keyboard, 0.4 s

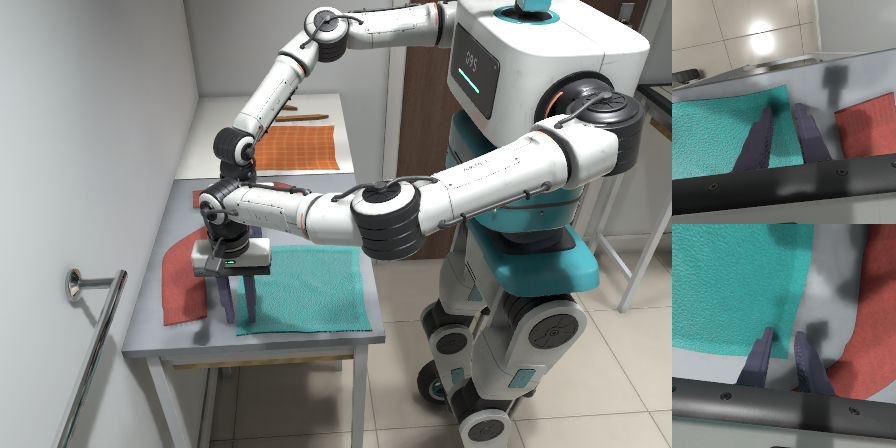R -186 745 879, 0 100 0, -100 0 -4, 29. L -177 744 701, 0 100 0, -100 0 -4, 29. Base. Camera 1564, 0 60 80, 100 0 0

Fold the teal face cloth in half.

R> f7 L> f7
